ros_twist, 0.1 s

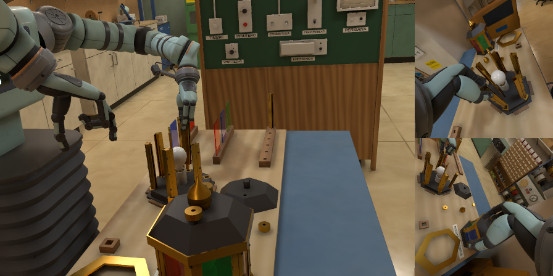R 410 -250 289, 0 0 -100, 80 60 0, 40, tips 13 3 104, 13 75 105, 5 37 62. L 428 163 166, -19 -13 -97, -56 83 0, 0, tips 13 -29 105, 14 -45 106, 6 -38 53. Base. Camera 731 -760 491, -24 91 -35, 97 22 -8

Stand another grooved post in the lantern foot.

right_twist: {linear: {x: 0.000, y: 0.000, z: 0.000}, angular: {x: 0.00, y: 0.00, z: 0.00}}
right_gripper: {position: 0.040}
right_thumb: {thumb_x: 0.000, thumb_y: 0.000, thumb_z: 0.000}
right_index: {index_x: 0.000, index_y: 0.000, index_z: 0.000}
right_middle: {middle_x: 0.000, middle_y: 0.000, middle_z: 0.000}
left_twist: {linear: {x: 0.000, y: 0.000, z: 0.000}, angular: {x: 0.00, y: 0.00, z: 0.00}}
left_gripper: {position: 0.000}
left_thumb: {thumb_x: 0.000, thumb_y: 0.000, thumb_z: 0.000}
left_index: {index_x: 0.000, index_y: 0.000, index_z: 0.000}
left_middle: {middle_x: 0.000, middle_y: 0.000, middle_z: 0.000}
cmd_vel: {linear: {x: 0.000, y: 0.000}, angular: {z: 0.00}}
